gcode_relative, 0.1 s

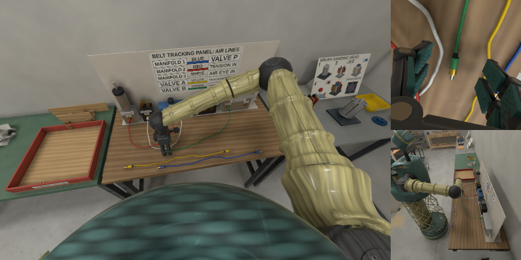R 555 135 58, 1 0 -100, -100 -9 -1, 72. Base. Head -3 53. Camera 124 -4 781, 60 -3 -80, -5 -100 0

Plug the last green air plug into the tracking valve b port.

G91 G1 X-1.0 Y-2.0 Z-9.4 A-0.1 B0.0 C3.1 S31.6
